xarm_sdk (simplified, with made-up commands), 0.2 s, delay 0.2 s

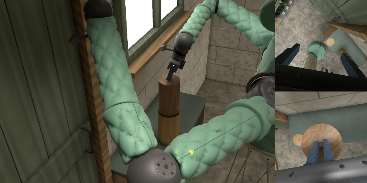R 561 -58 427, 30 5 -95, 17 -99 0, 13. L 565 459 717, 0 0 -100, 58 -81 0, 110. Camera 23 1156 1220, 43 -71 -55, -87 -49 -4
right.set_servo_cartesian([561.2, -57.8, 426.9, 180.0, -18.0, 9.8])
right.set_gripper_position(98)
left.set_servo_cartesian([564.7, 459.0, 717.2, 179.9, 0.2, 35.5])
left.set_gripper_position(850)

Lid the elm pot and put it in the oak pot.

right.set_servo_cartesian([559.4, -58.5, 421.4, 179.8, -18.4, 9.8])
right.set_gripper_position(0)
left.set_servo_cartesian([564.6, 459.0, 717.3, 179.9, 0.2, 35.5])
